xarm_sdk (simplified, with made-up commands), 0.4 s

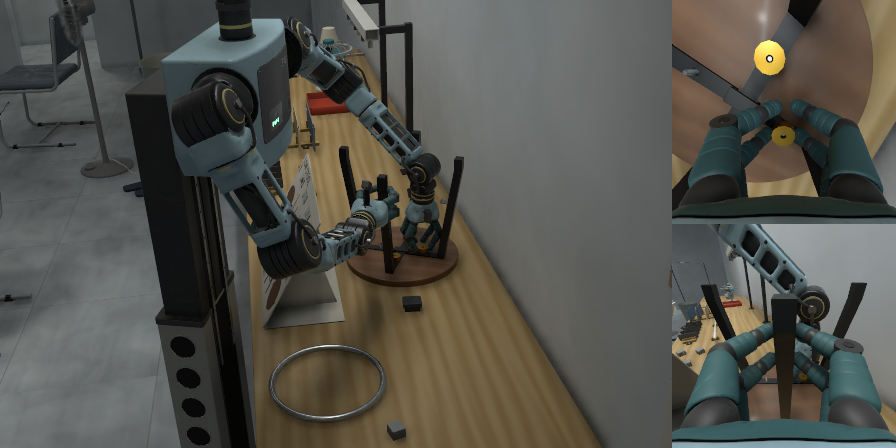R 272 281 251, 16 99 0, 99 -16 0, 15, tips 19 -15 130, 19 16 130, -19 16 130, -19 -15 130. L 346 433 45, -5 8 -100, 89 45 -1, 7, tips 19 13 129, 19 -9 128, -19 -20 131, -19 19 131. Base. Camera 531 -1342 1025, -20 87 -46, 98 20 -5
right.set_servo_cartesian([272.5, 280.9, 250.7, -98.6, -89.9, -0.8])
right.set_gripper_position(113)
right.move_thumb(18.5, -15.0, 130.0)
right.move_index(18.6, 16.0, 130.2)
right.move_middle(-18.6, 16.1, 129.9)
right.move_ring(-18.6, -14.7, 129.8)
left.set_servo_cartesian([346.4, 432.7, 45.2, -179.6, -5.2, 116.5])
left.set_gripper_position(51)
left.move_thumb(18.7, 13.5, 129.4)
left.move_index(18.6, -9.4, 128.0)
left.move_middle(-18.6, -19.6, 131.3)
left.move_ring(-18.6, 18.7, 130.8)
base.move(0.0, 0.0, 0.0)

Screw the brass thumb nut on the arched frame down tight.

right.set_servo_cartesian([271.6, 280.4, 250.7, -111.4, -90.0, 12.1])
right.set_gripper_position(1)
right.move_thumb(18.5, -7.7, 127.6)
right.move_index(18.6, -0.8, 123.3)
right.move_middle(-18.6, -0.6, 122.9)
right.move_ring(-18.6, 0.9, 123.0)
left.set_servo_cartesian([336.1, 421.8, 46.0, -179.8, -5.5, 164.0])
left.set_gripper_position(180)
left.move_thumb(18.7, 19.5, 130.7)
left.move_index(18.6, -19.3, 131.3)
left.move_middle(-18.6, -19.7, 131.0)
left.move_ring(-18.6, 19.4, 130.7)
base.move(0.0, 0.1, 0.0)
